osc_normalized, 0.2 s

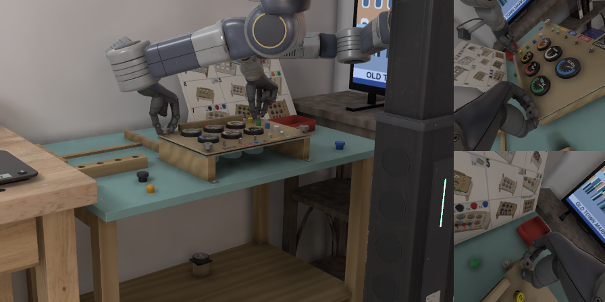R 578 -158 91, 0 0 -100, 37 -93 0, 18, tips 15 30 124, 24 63 126, 7 62 125, -10 43 56, -22 42 51. L 577 163 90, 1 0 -100, -7 100 0, 17, tips 16 -30 124, 24 -61 126, 6 -62 126, -10 -43 56, -22 -42 51. Base. Camera -845 1020 500, 77 -58 -27, -60 -80 1

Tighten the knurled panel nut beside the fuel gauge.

[0.003, 0.002, 0.000, 0.006, 0.001, -0.602, 0.95, -0.004, -0.026, 0.008, 0.002, 0.018, 0.007, 0.001, 0.013, 0.002, 0.000, 0.000, 0.000, 0.000, 0.000, 0.000, 0.004, -0.002, -0.001, 0.004, 0.010, -0.598, 0.95, 0.000, 0.036, 0.012, 0.005, -0.019, 0.008, 0.005, -0.016, 0.009, 0.000, 0.000, 0.000, 0.000, 0.000, 0.000, 0.000, 0.000, 0.000]
